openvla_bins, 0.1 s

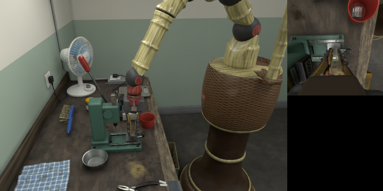R -53 170 1015, -5 89 46, 99 0 11, 17. Camera 702, 0 -89 -46

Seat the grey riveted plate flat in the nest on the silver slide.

128 128 128 128 128 128 22
